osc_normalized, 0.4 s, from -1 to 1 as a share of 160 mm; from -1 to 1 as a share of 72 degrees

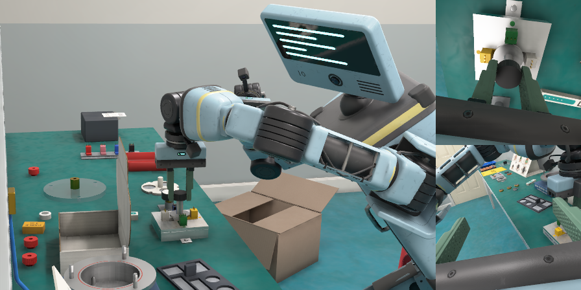R 418 -52 230, 7 100 -7, 100 -7 3, 110. L 584 109 88, -1 -1 -100, 99 12 -1, 29. Base. Camera 587 1679 659, -5 -96 -27, -100 4 3

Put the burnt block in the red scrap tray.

[0.024, 0.019, -0.012, -0.010, 0.010, -0.028, -0.27, -0.001, 0.000, 0.045, 0.000, -0.001, 0.007, 1.00, 0.000, 0.000, 0.000]
